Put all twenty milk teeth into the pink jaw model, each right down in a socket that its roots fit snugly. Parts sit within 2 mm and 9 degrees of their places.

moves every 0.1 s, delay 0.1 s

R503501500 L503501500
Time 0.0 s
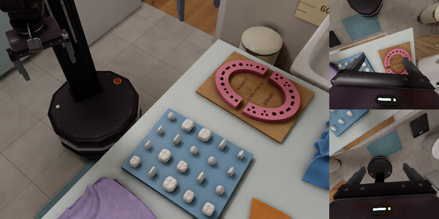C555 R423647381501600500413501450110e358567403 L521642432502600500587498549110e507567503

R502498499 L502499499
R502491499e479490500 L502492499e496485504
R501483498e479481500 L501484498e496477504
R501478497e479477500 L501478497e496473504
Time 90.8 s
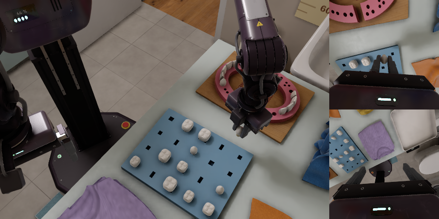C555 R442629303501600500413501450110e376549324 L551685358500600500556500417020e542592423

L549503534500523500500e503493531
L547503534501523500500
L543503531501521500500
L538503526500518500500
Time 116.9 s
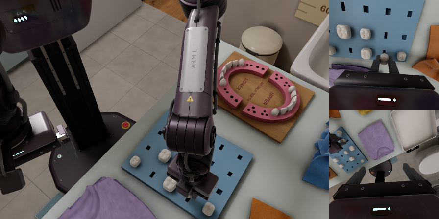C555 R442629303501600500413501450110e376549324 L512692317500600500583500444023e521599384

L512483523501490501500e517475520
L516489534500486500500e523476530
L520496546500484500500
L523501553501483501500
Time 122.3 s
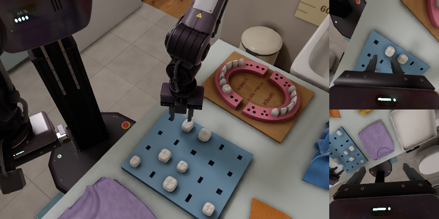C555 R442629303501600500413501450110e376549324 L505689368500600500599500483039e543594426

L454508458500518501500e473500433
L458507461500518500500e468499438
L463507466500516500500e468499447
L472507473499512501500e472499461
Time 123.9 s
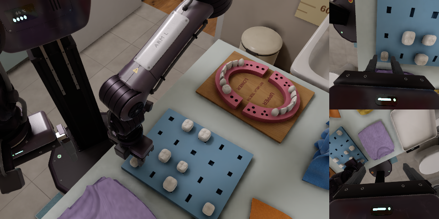C555 R442629303501600500413501450110e377549324 L475698341500600501583500444039e525599388

L501511499
hold
hold
hold
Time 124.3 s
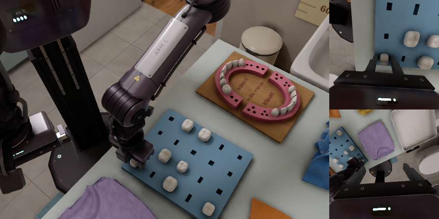C555 R442629303501600500413501450110e377549324 L475702341500600501583500444039e525602388

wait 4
L501502499500500500461
hold
hold
hold
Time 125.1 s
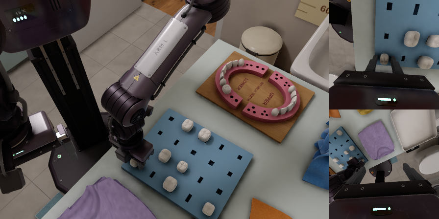C555 R442629303501600500413501450110e377549324 L475702341500600500583500444039e525602388

hold
hold
L501498499
L502493499
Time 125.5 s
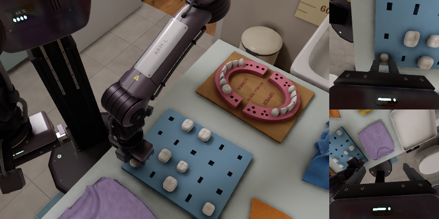C555 R442629303501600500413501450110e377549324 L475702341500600500583500444023e525602388

L502486500
L501478499
L503474501500501500500
L507476505500503500500e500475500
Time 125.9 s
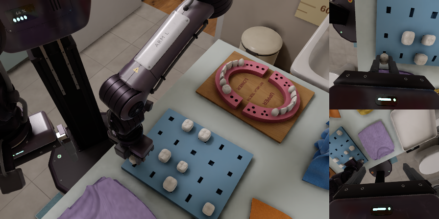C555 R442629303501600500413501450110e377549324 L475695341500600500583500444023e526598389

L515480512500506501500e504468507
L524486521501510501500e510472516
L533493529501512500500e516483526
L541499536500514500500e519487537
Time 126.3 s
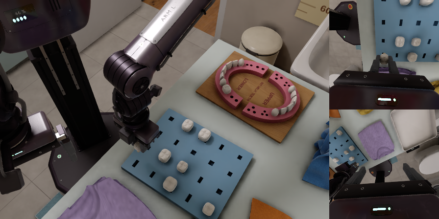C555 R442629303501600500413501450110e377549324 L480685347500600500577500436023e531588396

L545501540500515500500
L545501540501515500500
L544502540501515500500
L544503541501515500500
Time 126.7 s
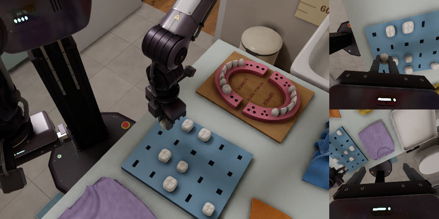C555 R442629303501600500413501450110e377549324 L499684365500600500561500421023e541587419

L543502541500515500500
L543501540500515500500
L544502540501516500500
L544503540501516500500
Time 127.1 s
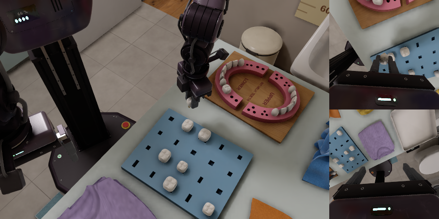C555 R442629303501600500413501450110e376549324 L518684384500600500542500409023e543591448

L544503539500515500500
L545503539500515500500
L545504540501516500500e478513544
Re479495501 L545504540501516500500e478505538
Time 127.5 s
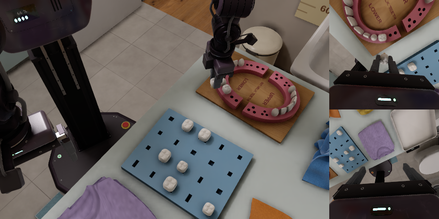C555 R442629303501600500413501450110e377549324 L537684402500600500519500402023e536598471

Re478497502 L545504541501515500500e479498533
L545503542501515500500e481493529
Re478496502 L542501538500514500500e483487523
L537502533500513500500e485488520
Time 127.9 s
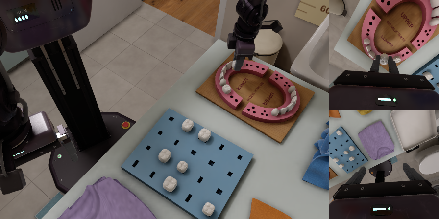C555 R442629303501600500413501450110e377549324 L557685421500600501496501400023e530598481

L529502525500511500500e487491516
L521502516500508500500e489493514
L513503510500504500500e489492513
L506503503
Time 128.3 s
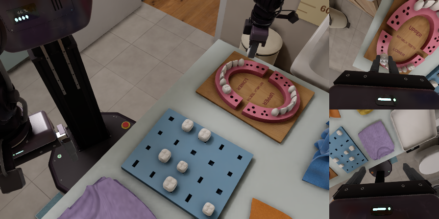C555 R442629303501600500413501450110e376549324 L569685433500600500479500402023e528594483

L503502500
hold
hold
L503510499
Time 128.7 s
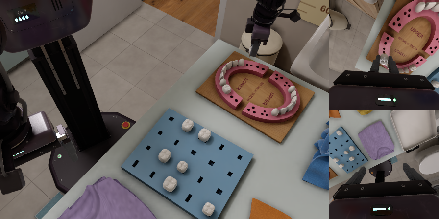C555 R442629303501600500413501450110e376549324 L570685434500600500478500402023e528594483

L503519499
L503523500
L503522500
L502519499
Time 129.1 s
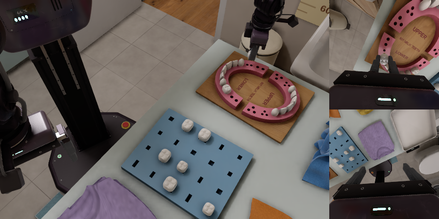C555 R442629303501600500413501450110e376549324 L570691435500600500478500402023e529594481

L502516499500500500500
L502514500
L502512500
L502511500
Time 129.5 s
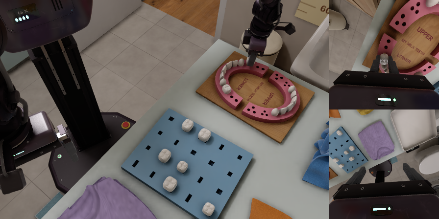C555 R442629303501600500413501450110e376549324 L570697434500600500478500402023e531595480

L502510500
hold
L502504499
hold
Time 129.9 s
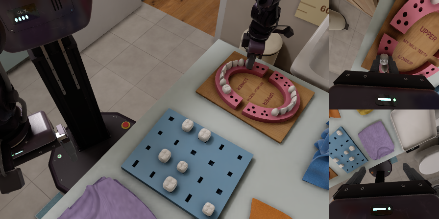C555 R442629303501600500413501450110e376549324 L570700435500600500478500402023e532595479

hold
L502503499500500501519
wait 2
L502503500500500500500
hold
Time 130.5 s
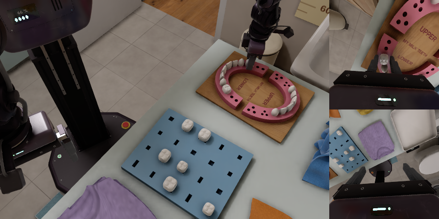C555 R442629303501600500413501450110e376549324 L570700434500600500478500402040e532595478

hold
L502497499
L503486499
L501479497500499500500
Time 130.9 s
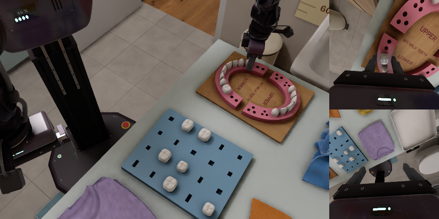C555 R442629303501600500413501450110e376549324 L570699434500600500478500402042e531595479

L498478493500497500500
L492481485500493501500
L486488474500489501500
L480495464501487501500
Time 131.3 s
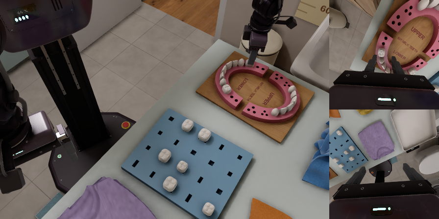C555 R442629303501600500413501450110e376549324 L568689431500600500483500401042e529594481

L475500456501485501500
L472503451500483500500
L471504450500483500500
L470504451500483501500
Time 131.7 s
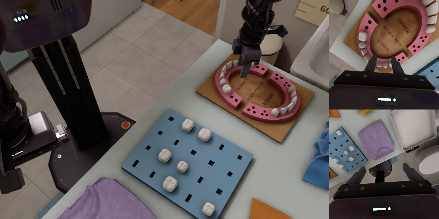C555 R442629303501600500413501450110e377549324 L556687413501600501506500400042e534596474

L470504451500483501500
L470504451500483500500e513504466
L470505451500483500500
L470505450499483500500
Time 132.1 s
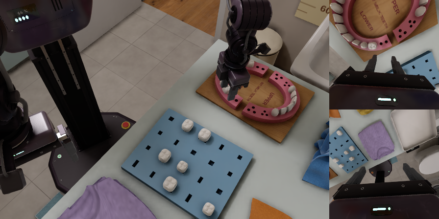C555 R442629303501600500413501450110e376549324 L543688391500600501532501405042e541600458

L469508451500483501500
L470507450500483501500e503496446
L470507450500483501500e499486441
L471507450500483500500e494487442
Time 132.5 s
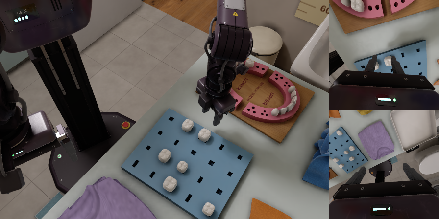C555 R442629303501600500413501450110e376549324 L528690369500600501555501417042e543603436

L470508451500483500500e489489443
L472506454499484500500e486494450
L475505459499486500500
L481505468500488501500
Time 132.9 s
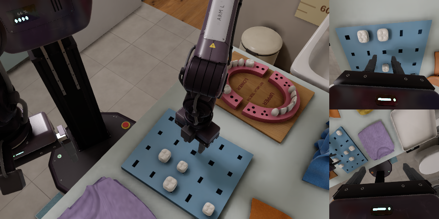C555 R442629302501600500413501450110e376549324 L515692348500600500575500433042e539600412

L488504478500492501500e488496475
L494503487500496500500e492493485
Le496495493
hold
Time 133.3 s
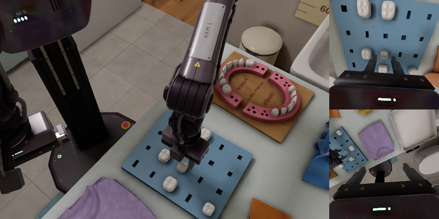C555 R442629303501600500413501450110e377549324 L508693338500600500583500444042e534601402

hold
L501503499
L501506498
L501512498
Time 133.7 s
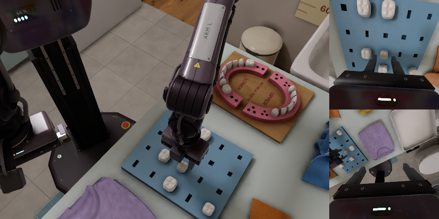C555 R442629303501600500413501450110e377549324 L509693338500600500583500444042e534601401

L501516499
L501518499
L501518499
L501514499
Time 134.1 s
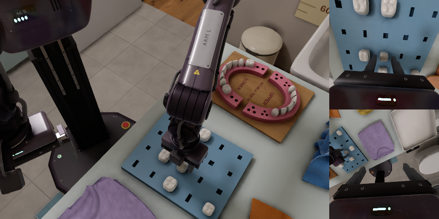C555 R442629303501600500413501450110e376549324 L508699337500600500583500444042e534604401

L501509499
hold
hold
hold
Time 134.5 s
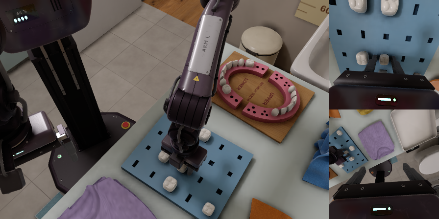C555 R442629303501600500413501450110e377549324 L508702337500600500583500444042e533606400

L501502499500500500460
L501502499500500500460
L501502499500500501460
hold
L502502499500500500466
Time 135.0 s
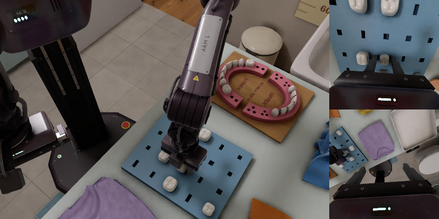C555 R442629303501600500413501450110e376549324 L508702337500600500583500444034e533606400

hold
L501499498
L501494498
L501487499e501485499
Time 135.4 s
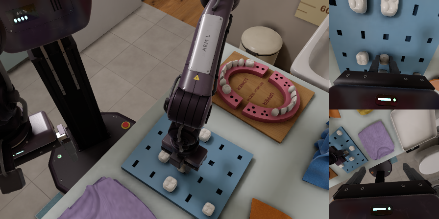C555 R442629303501600500413501450110e377549324 L509702337500600500583500444026e533605400

L501480500
L501477499
L501477498e500477497
L501483499e498475496
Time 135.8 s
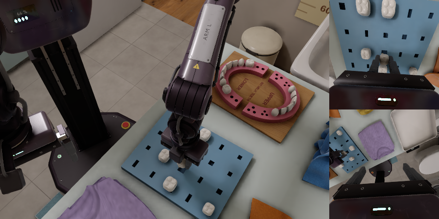C555 R442629303501600500413501450110e376549324 L508693337500600500583499444026e535601402

L501490499e498480496
L501496499e498487497
Le498491497
hold
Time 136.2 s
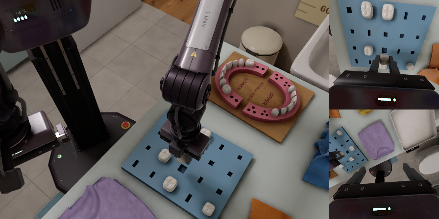C555 R442629303501600500413501450110e377549324 L508687337500600500583499444026e535594401

hold
hold
hold
hold
L501502498
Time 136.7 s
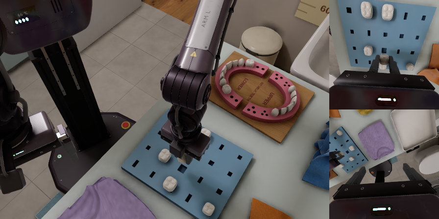C555 R442629303501600500413501450110e377549325 L508687337500600500583500444026e535594402

hold
hold
hold
L506499502500503501500e499487500
L512495507500508501500e500480504
